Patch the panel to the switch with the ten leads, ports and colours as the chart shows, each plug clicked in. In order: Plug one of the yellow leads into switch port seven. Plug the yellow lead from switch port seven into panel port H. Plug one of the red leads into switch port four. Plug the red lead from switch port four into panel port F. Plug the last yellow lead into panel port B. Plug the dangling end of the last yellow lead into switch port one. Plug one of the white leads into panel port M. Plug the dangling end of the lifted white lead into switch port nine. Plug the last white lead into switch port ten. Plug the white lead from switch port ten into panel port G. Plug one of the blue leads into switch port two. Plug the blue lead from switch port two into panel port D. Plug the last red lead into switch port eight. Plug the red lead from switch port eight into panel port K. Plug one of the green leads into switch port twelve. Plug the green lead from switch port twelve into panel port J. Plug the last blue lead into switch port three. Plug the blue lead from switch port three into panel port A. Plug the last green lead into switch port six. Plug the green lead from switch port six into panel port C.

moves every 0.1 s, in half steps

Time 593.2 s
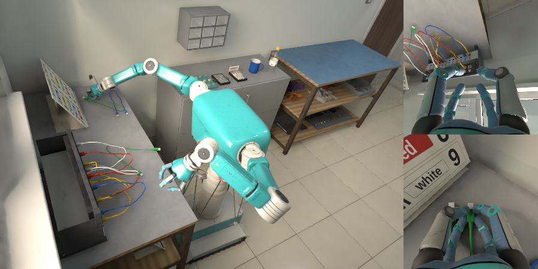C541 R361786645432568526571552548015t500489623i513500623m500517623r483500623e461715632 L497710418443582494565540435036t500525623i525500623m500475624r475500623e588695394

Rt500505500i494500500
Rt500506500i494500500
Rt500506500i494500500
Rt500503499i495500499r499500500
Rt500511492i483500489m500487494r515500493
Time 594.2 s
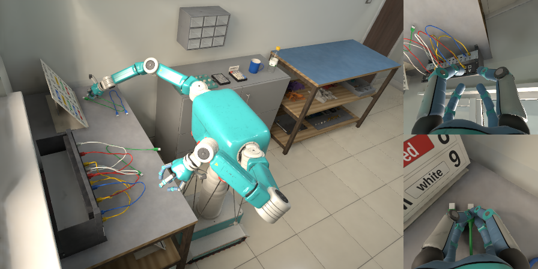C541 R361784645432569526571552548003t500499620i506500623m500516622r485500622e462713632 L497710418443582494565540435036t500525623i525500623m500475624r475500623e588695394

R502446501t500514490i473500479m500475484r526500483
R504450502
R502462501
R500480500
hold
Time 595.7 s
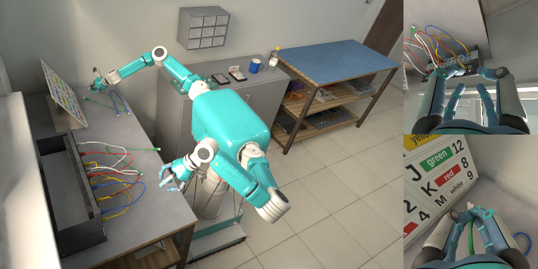C541 R370763633425561526564557551003t500499620i507500623m500516622r485500622e471700642 L497710418443582494565540435036t500525623i525500623m500475624r475500623e588695394

R541450444503496513500
R540450446503496513500
R540450446501496512500
R540452446501496512500
R540452446503496513500
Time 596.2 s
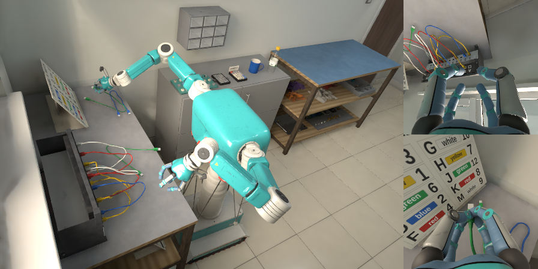C541 R381750618418551524555563555003t500499620i507500623m500516622r485500622e478697647 L497710418443582494565540435036t500525623i525500623m500475624r475500623e588695394

R540452446503498513500
R541452444503498513500
R540452446503496513500
R540452446504496511500e503486495
R540452446504498511500e496484487
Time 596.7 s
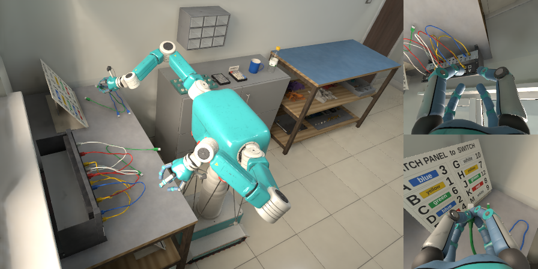C541 R392737603412541523546567558003t500499620i507500623m500516622r485500622e480695648 L497710418443582494565540435036t500525623i525500623m500475624r475500623e588695394

R539450444503496513500e495486488
R538450450503496513500e495486488
R537446453503498513500
R534444454503498513500 L502498501
R530442457503496513500
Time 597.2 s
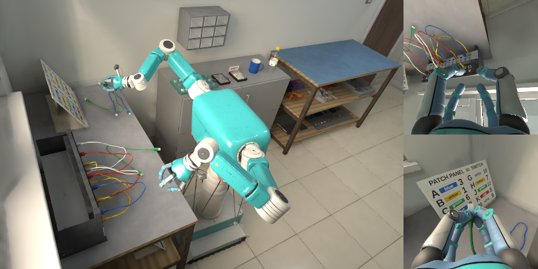C541 R401723589407529521536570561003t500499620i507500623m500516622r485500622e478691644 L497710418443582494565540435036t500525623i525500623m500475624r475500623e588695394

R528438462503496513500
R526436466501498512500
R524432470501498512500
R522430473504496511500
R521428477504496511500
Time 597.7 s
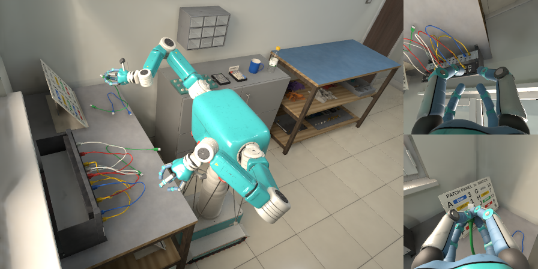C541 R408705581403519518526572564003t500499620i507500623m500516622r485500622e478686641 L497710418443582494565540435036t500525623i525500623m500475624r475500623e588695394

R516424481503498513500
R512422484503498513500e508478493
R512418486503496513500e510478494
R513416488503496513500e509480496
R513416488503498513500
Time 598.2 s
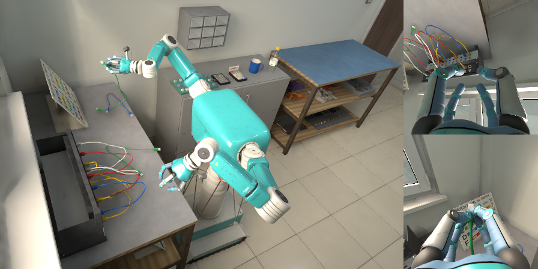C541 R411684576401507516516573566003t500499620i507500623m500516622r485500622e480681639 L497710418443582494565540435036t500525623i525500623m500475624r475500623e588695394

R510418489503498513500
R510420489503498513500
R511418487503496513500
R511418487503496513500
R513418488502498514500
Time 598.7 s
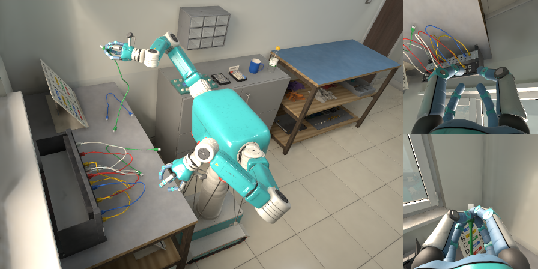C541 R413662573401495513506573569003t500499620i507500623m500516622r485500622e481676636 L497710418443582494565540435036t500525623i525500623m500475624r475500623e588695394

R512418490503498513500e509478487
R510418489503496513500e511476487
R511416487503496513500
R511416487504498513500
R510418489503498513500
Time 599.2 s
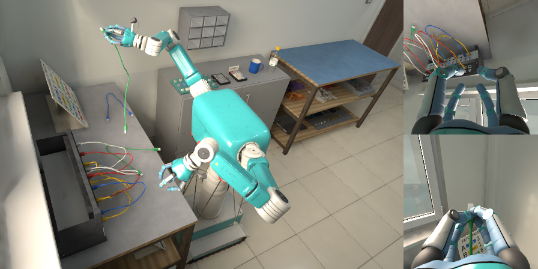C541 R416640569402483511496570571003t500499620i507500623m500516622r485500622e482670632 L497710418443582494565540435036t500525623i525500623m500475624r475500623e588695394

R513418488503496513500
R513420488503496513500
R512422490503498513500
R508438493502498510500
R505460494501498507500
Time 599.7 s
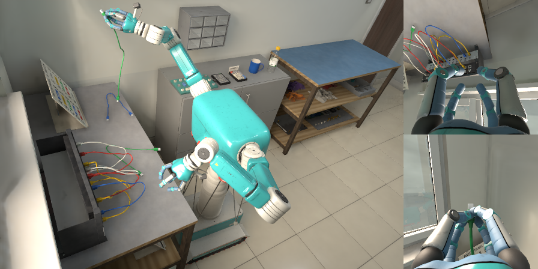C541 R418621566404474508487568572003t500499620i507500623m500516622r485500622e483665627 L497710418443582494565540435036t500525623i525500623m500475624r475500623e588695394

R504478500
R503490499501500503500
hold
hold
hold
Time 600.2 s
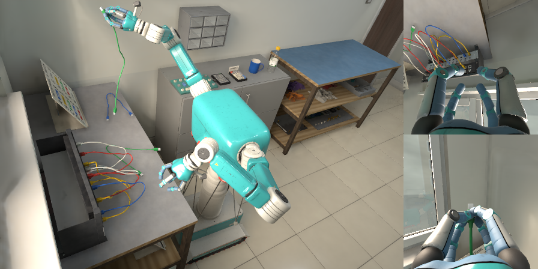C541 R418619566404472507486568572003t500499620i507500623m500516622r485500622e483665626 L497710418443582494565540435036t500525623i525500623m500475624r475500623e588695394

hold
hold
hold
hold
hold
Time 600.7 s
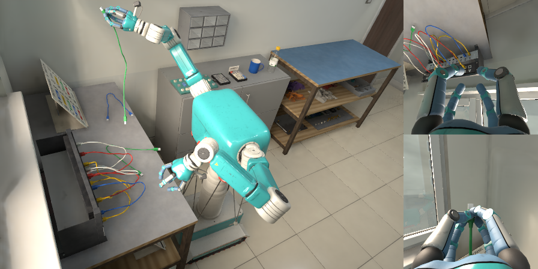C541 R418619566404472507486568572003t500499620i507500623m500516622r485500622e483665626 L497710418443582494565540435036t500525623i525500623m500475624r475500623e588695394

hold
B500500495
B500500481
R503498504 B500500463
R505496507 L501496503 B500499452
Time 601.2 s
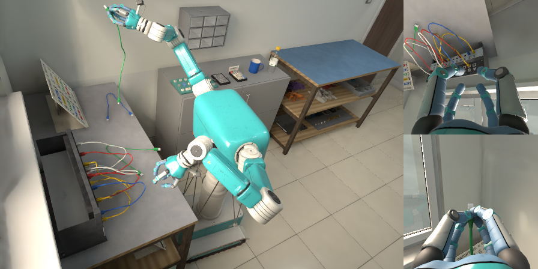C541 R421619576405472514491568573003t500499620i507500623m500516622r485500622e488665630 L489710423443582498560540431036t500525623i525500623m500475624r475500623e581695392

L499498502 B500498451
B500496460
B500494476
R501498498
hold
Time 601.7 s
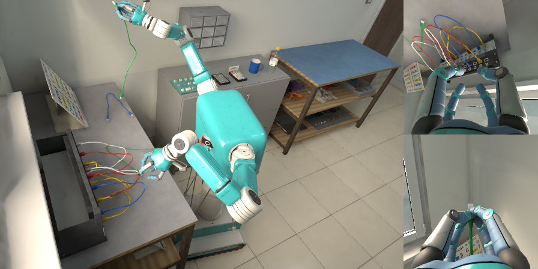C541 R425619590407472523498568574003t500499620i507500623m500516622r485500622e500665639 L479710430443582503553540425036t500525623i525500623m500475624r475500623e564695391

L504496500
R502496501
hold
hold
hold
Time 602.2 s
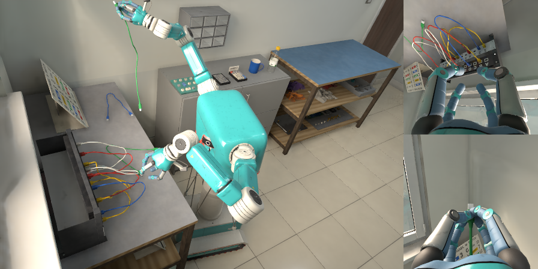C541 R426619590407472523498568574003t500499620i507500623m500516622r485500622e500665638 L479710430443582503553540425036t500525623i525500623m500475624r475500623e565695391

hold
hold
B500500500
hold
hold
